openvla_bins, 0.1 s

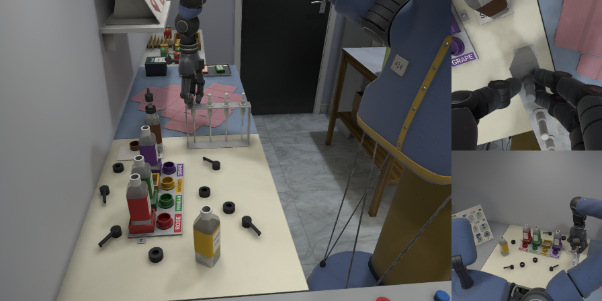R -118 -178 1208, 0 82 58, 28 -55 78, 16, tips 0 -20 177, 15 19 178, -15 19 178. Base. Camera 710, 0 -83 -55

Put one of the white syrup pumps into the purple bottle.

128 128 127 128 128 128 28 128 128 128 128 128 128 128 128 128 128 128 128
